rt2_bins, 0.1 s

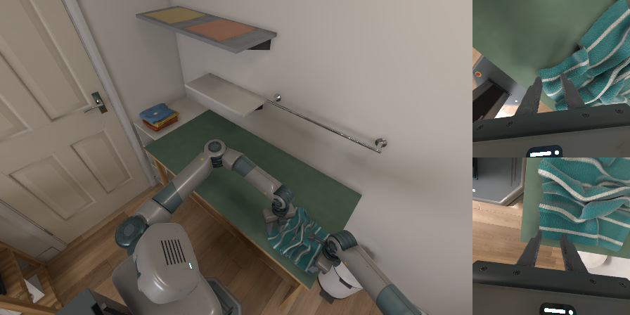R 505 -287 47, 0 7 -100, 100 3 0, 42. L 513 -77 52, -4 -6 -100, 82 -58 0, 42. Base. Camera 68 -214 995, 52 44 -73, 66 -75 2

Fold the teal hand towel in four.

0 128 128 126 128 128 128 171 128 128 126 128 128 128 172 128 128 128
